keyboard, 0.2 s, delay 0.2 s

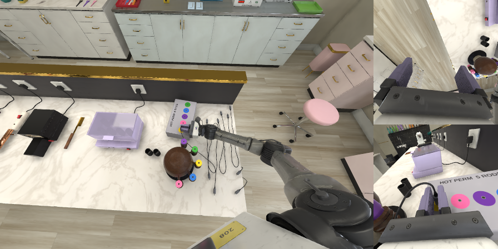R -26 705 321, -98 9 19, 19 1 98, 13. L -484 341 -142, 0 100 0, 63 0 78, 94. Base. Head -26 64. Camera 821, 0 90 44, 100 0 0

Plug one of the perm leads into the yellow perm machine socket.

R> a3 r5 w1 x13
